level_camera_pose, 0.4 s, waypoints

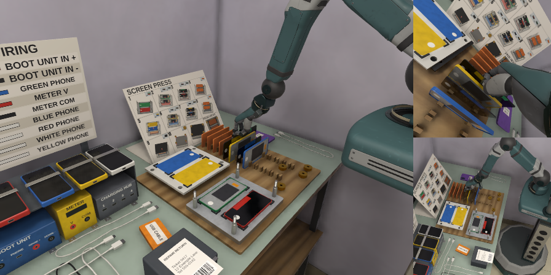R 154 480 915, 13 99 -5, -73 13 67, 0, tips 25 80 94, 21 103 125, 5 37 69. Base. Camera 563, 0 46 89, 100 -1 0
R539620479513599495427513567000t500500500i500500500m500500500 B500500500

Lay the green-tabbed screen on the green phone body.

R538611478513599494427513567000t501503496m500501499
